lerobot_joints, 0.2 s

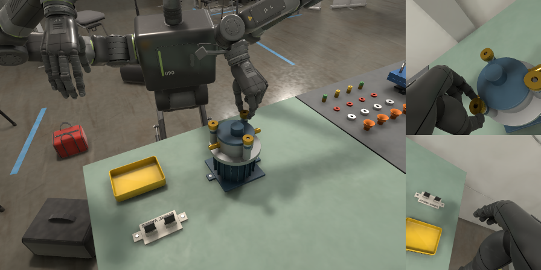R joints 135 58 -76 111 -87 102 -127, 436 -249 1129, 0 0 -100, 100 0 0, 96, tips 15 -12 123, 21 106 124, 4 106 125, -13 107 122, -28 104 102. L joints -32 143 63 124 87 -81 104, 453 151 978, 0 -1 -100, -92 -38 1, 13, tips 14 -27 124, 15 -65 125, 6 -45 63, -10 -42 56, -22 -42 51. Torso joints 174. Base. Camera 1037 -51 1417, -76 10 -65, 17 98 -5
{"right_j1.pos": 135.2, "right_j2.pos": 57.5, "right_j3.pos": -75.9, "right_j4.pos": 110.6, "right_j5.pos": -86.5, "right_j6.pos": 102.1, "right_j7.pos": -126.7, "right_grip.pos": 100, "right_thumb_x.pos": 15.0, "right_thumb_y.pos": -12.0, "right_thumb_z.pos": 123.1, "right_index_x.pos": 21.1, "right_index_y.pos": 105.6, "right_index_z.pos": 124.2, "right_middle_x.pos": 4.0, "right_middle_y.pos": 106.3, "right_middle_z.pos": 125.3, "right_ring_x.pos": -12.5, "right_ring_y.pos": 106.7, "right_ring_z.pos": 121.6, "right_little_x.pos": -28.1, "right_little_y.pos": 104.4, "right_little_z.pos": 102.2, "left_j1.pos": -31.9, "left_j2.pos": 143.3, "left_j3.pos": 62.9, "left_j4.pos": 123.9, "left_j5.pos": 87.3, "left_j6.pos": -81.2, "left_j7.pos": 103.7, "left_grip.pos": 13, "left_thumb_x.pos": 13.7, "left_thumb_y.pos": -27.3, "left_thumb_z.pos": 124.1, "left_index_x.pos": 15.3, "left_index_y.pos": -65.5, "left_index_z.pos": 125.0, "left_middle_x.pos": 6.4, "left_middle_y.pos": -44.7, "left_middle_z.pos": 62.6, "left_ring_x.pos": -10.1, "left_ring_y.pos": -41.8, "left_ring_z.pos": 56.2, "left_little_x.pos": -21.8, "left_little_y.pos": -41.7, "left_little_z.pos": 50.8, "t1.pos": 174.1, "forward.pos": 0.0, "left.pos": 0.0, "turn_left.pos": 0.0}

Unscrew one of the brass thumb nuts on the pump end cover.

{"right_j1.pos": 135.4, "right_j2.pos": 57.5, "right_j3.pos": -75.8, "right_j4.pos": 110.7, "right_j5.pos": -86.4, "right_j6.pos": 102.2, "right_j7.pos": -126.7, "right_grip.pos": 100, "right_thumb_x.pos": 14.9, "right_thumb_y.pos": -12.0, "right_thumb_z.pos": 123.1, "right_index_x.pos": 21.1, "right_index_y.pos": 105.6, "right_index_z.pos": 124.3, "right_middle_x.pos": 3.9, "right_middle_y.pos": 106.3, "right_middle_z.pos": 125.3, "right_ring_x.pos": -12.6, "right_ring_y.pos": 106.7, "right_ring_z.pos": 121.6, "right_little_x.pos": -28.2, "right_little_y.pos": 104.3, "right_little_z.pos": 102.2, "left_j1.pos": -32.9, "left_j2.pos": 144.6, "left_j3.pos": 64.4, "left_j4.pos": 123.3, "left_j5.pos": 87.6, "left_j6.pos": -84.5, "left_j7.pos": 107.1, "left_grip.pos": 0, "left_thumb_x.pos": 17.2, "left_thumb_y.pos": -37.5, "left_thumb_z.pos": 121.9, "left_index_x.pos": 16.5, "left_index_y.pos": -55.9, "left_index_z.pos": 122.3, "left_middle_x.pos": 6.4, "left_middle_y.pos": -44.6, "left_middle_z.pos": 63.1, "left_ring_x.pos": -10.6, "left_ring_y.pos": -42.2, "left_ring_z.pos": 55.8, "left_little_x.pos": -21.6, "left_little_y.pos": -42.1, "left_little_z.pos": 50.4, "t1.pos": 173.4, "forward.pos": 0.0, "left.pos": 0.0, "turn_left.pos": 0.0}
